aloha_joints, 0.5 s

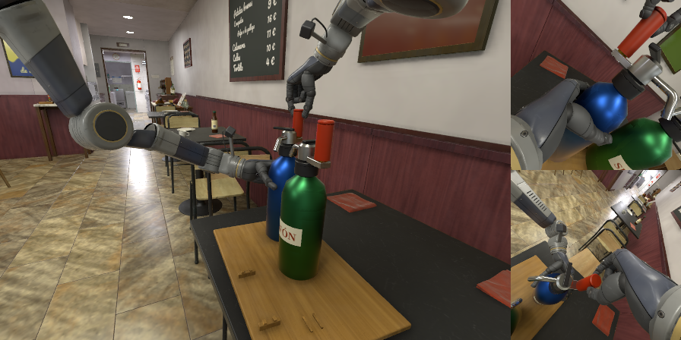R joints 19 79 -76 52 101 -69 -51, 612 -41 351, 0 0 -100, 22 98 0, 12, tips 14 27 124, 15 64 125, 6 43 71, -10 40 62, -21 39 57. L joints -13 30 19 33 85 -60 -34, 560 -55 174, -18 -96 -21, -98 18 0, 86, tips 15 7 123, 21 -95 126, 4 -94 127, -13 -94 123, -28 -93 108. Torso joints 717. Base. Camera 33 -382 409, 73 61 -32, 65 -76 2
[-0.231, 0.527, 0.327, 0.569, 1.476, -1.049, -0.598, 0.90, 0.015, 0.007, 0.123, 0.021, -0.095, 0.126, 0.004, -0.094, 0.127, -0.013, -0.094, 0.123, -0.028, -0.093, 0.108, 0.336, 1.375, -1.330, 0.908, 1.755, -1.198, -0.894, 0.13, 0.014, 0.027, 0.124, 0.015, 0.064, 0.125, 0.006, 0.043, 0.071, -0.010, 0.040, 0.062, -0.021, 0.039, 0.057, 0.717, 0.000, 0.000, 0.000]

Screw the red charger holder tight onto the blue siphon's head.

[-0.232, 0.523, 0.326, 0.582, 1.475, -1.049, -0.588, 0.74, 0.012, -0.040, 0.122, 0.021, -0.078, 0.127, 0.005, -0.070, 0.123, -0.012, -0.087, 0.123, -0.027, -0.087, 0.110, 0.443, 1.388, -1.457, 1.293, 1.210, -0.999, 0.248, 0.00, 0.016, 0.043, 0.119, 0.018, 0.047, 0.119, 0.006, 0.044, 0.066, -0.010, 0.041, 0.057, -0.021, 0.040, 0.053, 0.715, 0.000, 0.000, 0.000]
